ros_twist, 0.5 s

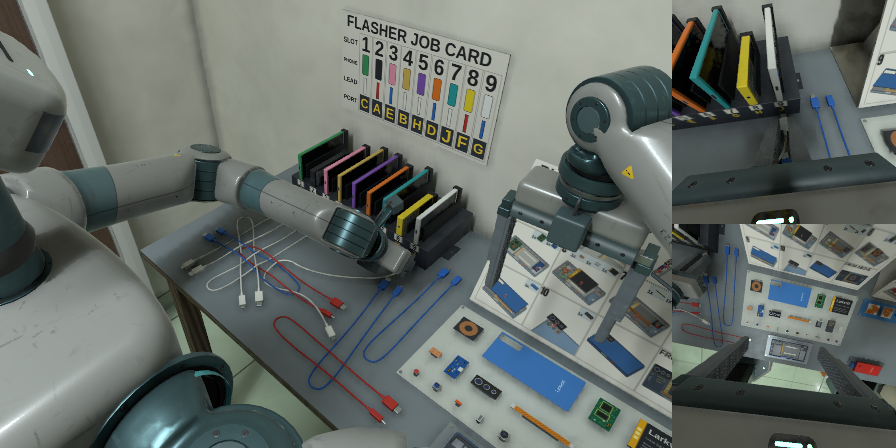R 490 -326 287, 0 0 -100, 0 -100 0, 128. L 674 -17 27, 67 -4 -74, -6 -100 0, 15. Base. Camera 12 -391 756, 59 50 -64, 64 -77 -1

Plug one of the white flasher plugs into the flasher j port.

right_twist: {linear: {x: -0.001, y: 0.000, z: 0.001}, angular: {x: 0.00, y: 0.00, z: 0.00}}
right_gripper: {position: 0.128}
left_twist: {linear: {x: 0.033, y: -0.002, z: -0.001}, angular: {x: 0.00, y: 0.00, z: 0.00}}
left_gripper: {position: 0.000}
cmd_vel: {linear: {x: -0.001, y: 0.001}, angular: {z: 0.000}}
